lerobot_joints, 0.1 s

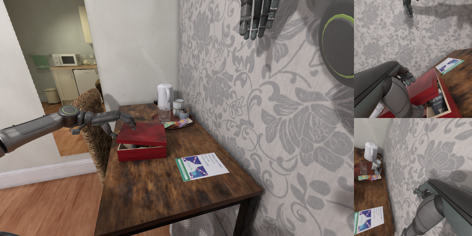R joints 129 2 28 15 -114 32, 657 115 1287, 0 0 -100, 100 0 0, 114, tips 18 -13 147, 25 124 148, 5 125 149, -15 125 145, -33 123 122. L joints 3 87 87 151 -47 -73, 593 585 872, 46 -36 -81, -58 57 -59, 66, tips 18 -11 147, 25 -96 149, 5 -95 149, -15 -96 145, -33 -99 130. Torso joints 472. Camera 135 49 1236, 80 44 -40, 49 -87 0
{"right_j1.pos": 128.9, "right_j2.pos": 2.1, "right_j3.pos": 27.7, "right_j4.pos": 14.7, "right_j5.pos": -113.9, "right_j6.pos": 32.2, "right_grip.pos": 100, "right_thumb_x.pos": 17.7, "right_thumb_y.pos": -12.6, "right_thumb_z.pos": 147.0, "right_index_x.pos": 25.1, "right_index_y.pos": 124.1, "right_index_z.pos": 148.4, "right_middle_x.pos": 4.7, "right_middle_y.pos": 124.6, "right_middle_z.pos": 149.1, "right_ring_x.pos": -14.9, "right_ring_y.pos": 125.1, "right_ring_z.pos": 144.7, "right_little_x.pos": -33.4, "right_little_y.pos": 122.9, "right_little_z.pos": 122.4, "left_j1.pos": 3.1, "left_j2.pos": 87.3, "left_j3.pos": 86.8, "left_j4.pos": 151.0, "left_j5.pos": -47.3, "left_j6.pos": -73.2, "left_grip.pos": 58, "left_thumb_x.pos": 18.3, "left_thumb_y.pos": -11.1, "left_thumb_z.pos": 147.3, "left_index_x.pos": 25.0, "left_index_y.pos": -95.6, "left_index_z.pos": 149.2, "left_middle_x.pos": 4.8, "left_middle_y.pos": -95.1, "left_middle_z.pos": 149.1, "left_ring_x.pos": -14.8, "left_ring_y.pos": -95.7, "left_ring_z.pos": 144.6, "left_little_x.pos": -32.7, "left_little_y.pos": -98.6, "left_little_z.pos": 130.2, "t1.pos": 471.6}

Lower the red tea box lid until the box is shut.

{"right_j1.pos": 128.8, "right_j2.pos": 2.1, "right_j3.pos": 28.0, "right_j4.pos": 14.6, "right_j5.pos": -114.1, "right_j6.pos": 32.2, "right_grip.pos": 100, "right_thumb_x.pos": 17.7, "right_thumb_y.pos": -12.6, "right_thumb_z.pos": 147.0, "right_index_x.pos": 25.1, "right_index_y.pos": 124.1, "right_index_z.pos": 148.4, "right_middle_x.pos": 4.7, "right_middle_y.pos": 124.6, "right_middle_z.pos": 149.1, "right_ring_x.pos": -14.9, "right_ring_y.pos": 125.1, "right_ring_z.pos": 144.7, "right_little_x.pos": -33.4, "right_little_y.pos": 122.9, "right_little_z.pos": 122.4, "left_j1.pos": -0.4, "left_j2.pos": 88.0, "left_j3.pos": 86.8, "left_j4.pos": 155.3, "left_j5.pos": -45.9, "left_j6.pos": -78.0, "left_grip.pos": 56, "left_thumb_x.pos": 18.2, "left_thumb_y.pos": -13.6, "left_thumb_z.pos": 147.3, "left_index_x.pos": 24.9, "left_index_y.pos": -95.5, "left_index_z.pos": 149.2, "left_middle_x.pos": 4.9, "left_middle_y.pos": -95.4, "left_middle_z.pos": 149.1, "left_ring_x.pos": -14.8, "left_ring_y.pos": -96.0, "left_ring_z.pos": 144.6, "left_little_x.pos": -32.6, "left_little_y.pos": -98.5, "left_little_z.pos": 130.1, "t1.pos": 471.6}
